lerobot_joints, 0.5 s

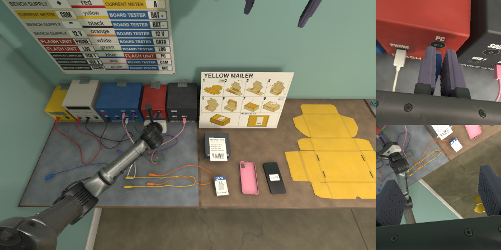R joints 126 -8 -125 38 -39 97 -142, 613 25 643, 0 0 -100, 0 -100 0, 94. L joints 5 24 -19 96 -23 -55 -120, 547 344 109, 77 37 -52, 43 -90 0, 11. Torso joints 492. Base. Camera 219 28 823, 43 21 -88, 43 -90 0
{"right_j1.pos": 125.6, "right_j2.pos": -8.1, "right_j3.pos": -124.7, "right_j4.pos": 37.7, "right_j5.pos": -38.8, "right_j6.pos": 97.5, "right_j7.pos": -142.1, "right_grip.pos": 100, "left_j1.pos": 5.4, "left_j2.pos": 24.2, "left_j3.pos": -18.7, "left_j4.pos": 96.2, "left_j5.pos": -23.2, "left_j6.pos": -54.9, "left_j7.pos": -119.9, "left_grip.pos": 11, "t1.pos": 492.2, "forward.pos": 0.0, "left.pos": 0.0, "turn_left.pos": 0.0}

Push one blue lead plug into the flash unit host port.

{"right_j1.pos": 125.3, "right_j2.pos": -8.5, "right_j3.pos": -124.8, "right_j4.pos": 36.7, "right_j5.pos": -38.9, "right_j6.pos": 97.9, "right_j7.pos": -142.4, "right_grip.pos": 100, "left_j1.pos": 8.3, "left_j2.pos": 25.1, "left_j3.pos": -19.2, "left_j4.pos": 93.7, "left_j5.pos": -20.6, "left_j6.pos": -54.5, "left_j7.pos": -121.5, "left_grip.pos": 0, "t1.pos": 492.2, "forward.pos": 0.0, "left.pos": 0.0, "turn_left.pos": 0.0}
